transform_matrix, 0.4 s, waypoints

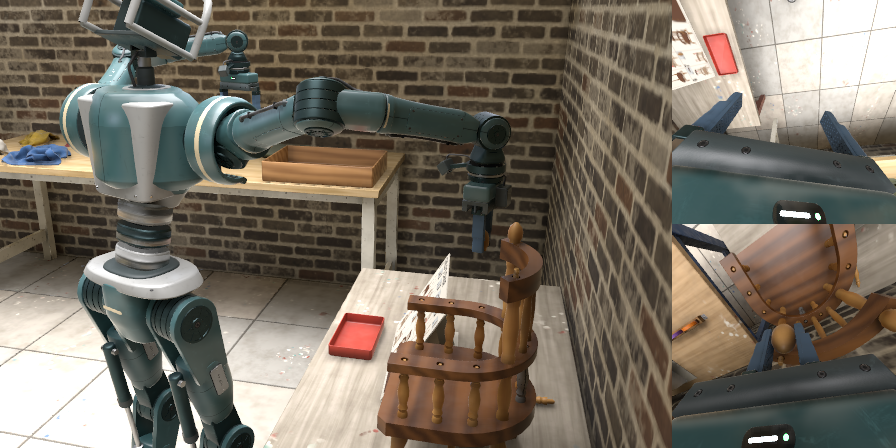R 168 -730 551, -1 -1 -100, 100 9 -1, 29. L 500 165 667, 0 0 -100, 0 100 0, 110. Base. Camera -906 -1137 965, 78 53 -32, 56 -83 0
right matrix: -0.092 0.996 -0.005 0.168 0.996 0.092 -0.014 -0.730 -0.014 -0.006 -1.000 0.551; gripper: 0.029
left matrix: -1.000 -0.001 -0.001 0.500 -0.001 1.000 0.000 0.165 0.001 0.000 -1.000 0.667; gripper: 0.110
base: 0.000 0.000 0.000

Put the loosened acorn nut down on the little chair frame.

right matrix: -0.193 0.981 -0.005 0.185 0.981 0.193 -0.012 -0.657 -0.011 -0.007 -1.000 0.484; gripper: 0.000
